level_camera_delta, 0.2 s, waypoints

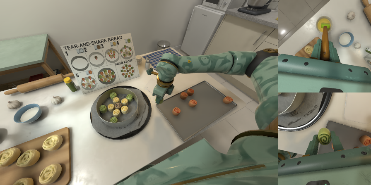R 108 440 310, 0 100 0, 54 0 84, 35. L -679 249 91, -24 96 14, 45 -2 89, 19. Base. Head -23 51. Camera 548, 0 78 62, 100 0 0

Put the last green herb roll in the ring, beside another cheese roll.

R448501488500496500499 L500500500500500500490 B500500500
